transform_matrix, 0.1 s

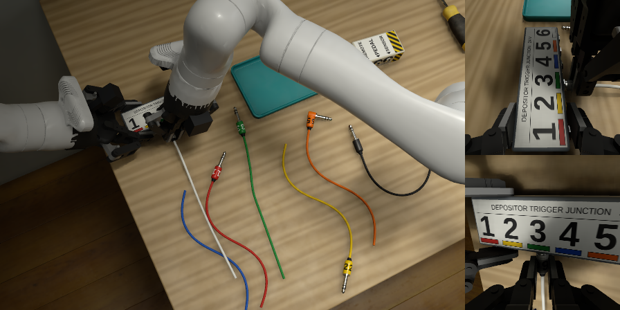R 667 124 42, -2 29 -96, 6 -95 -29, 11. L 708 179 36, 4 -76 -64, -100 -6 0, 53. Camera 336 185 885, 28 -16 -95, -38 -93 4
right matrix: 0.998 0.055 -0.016 0.667 0.058 -0.955 0.291 0.124 0.001 -0.292 -0.956 0.042; gripper: 0.011
left matrix: 0.039 -0.998 0.043 0.708 -0.642 -0.058 -0.765 0.179 0.766 0.002 -0.643 0.036; gripper: 0.053

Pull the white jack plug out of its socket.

right matrix: 0.998 0.050 -0.035 0.655 0.058 -0.955 0.291 0.125 -0.019 -0.293 -0.956 0.042; gripper: 0.000
left matrix: 0.049 -0.997 0.058 0.714 -0.641 -0.076 -0.764 0.180 0.766 0.000 -0.643 0.036; gripper: 0.043
